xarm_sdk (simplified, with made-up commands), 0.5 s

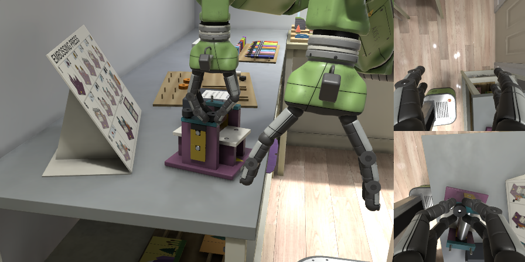R 425 302 937, 0 0 -100, 100 -1 0, 9, tips 19 -13 146, 18 13 147, -18 13 147, -18 -13 147. L 246 629 969, 8 23 -97, 99 -7 7, 126, tips 18 74 147, 18 -74 147, -18 -74 147, -18 74 147. Base. Camera 276 1134 1229, 20 -91 -36, -98 -22 0
right.set_servo_cartesian([425.3, 301.5, 936.7, -180.0, 0.2, 89.6])
right.set_gripper_position(62)
right.move_thumb(18.7, -12.8, 146.3)
right.move_index(18.4, 12.5, 146.8)
right.move_middle(-18.4, 12.7, 146.7)
right.move_ring(-18.4, -12.6, 146.9)
left.set_servo_cartesian([245.6, 628.8, 969.1, 175.9, -13.7, 86.9])
left.set_gripper_position(850)
left.move_thumb(18.4, 74.0, 146.6)
left.move_index(18.4, -74.1, 146.5)
left.move_middle(-18.4, -74.1, 146.5)
left.move_ring(-18.4, 74.1, 146.5)
base.move(0.0, 0.0, 0.0)

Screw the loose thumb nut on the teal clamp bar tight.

right.set_servo_cartesian([425.2, 301.8, 937.1, -179.9, 0.2, 89.6])
right.set_gripper_position(1)
right.move_thumb(18.7, -8.8, 146.3)
right.move_index(18.4, 6.5, 146.8)
right.move_middle(-18.4, 7.7, 146.7)
right.move_ring(-18.4, -6.6, 146.9)
